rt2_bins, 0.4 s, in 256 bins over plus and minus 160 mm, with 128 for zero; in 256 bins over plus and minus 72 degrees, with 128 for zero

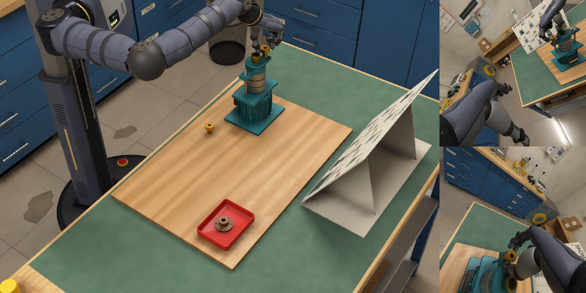R 578 19 241, 0 0 -100, 62 79 0, 29, tips 15 25 124, 23 69 126, 6 69 125, -10 40 63, -21 40 56. L 392 328 331, 0 0 -100, -99 17 0, 96, tips 15 12 123, 21 -106 124, 4 -106 125, -13 -107 122, -28 -104 102. Base. Camera 908 -1399 1261, -23 68 -70, 96 29 -3

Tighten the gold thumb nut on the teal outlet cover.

0 128 128 128 128 128 196 183 128 130 128 128 126 128 128 126 128 128 128 129 128 128 130 128 128 128 128 128 128 0 128 128 128 128 128 128 128 128 128 128 128 128 128 128 128 128 128 128
